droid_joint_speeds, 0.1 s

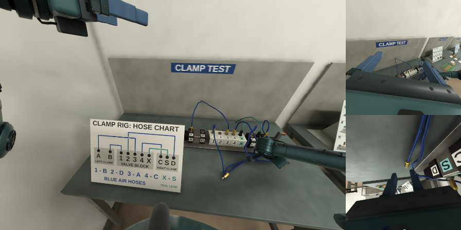R joints 65 71 -99 96 35 -82 -55, 409 -558 55, 10 -71 -70, 99 15 -1, 34. L joints 83 32 -26 120 -111 78 28, 441 66 602, 67 -72 -18, -74 -68 -3, 110. Torso joints 454. Base. Camera 117 -8 578, 81 -7 -58, -9 -100 0

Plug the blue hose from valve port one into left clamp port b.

[-0.11, -0.14, 0.01, -0.44, 0.06, 0.22, -0.04, 0.69, 0.00, 0.00, 0.00, 0.01, 0.00, 0.00, 0.01, 0.00, 0.000, 0.000, 0.000, 0.00]
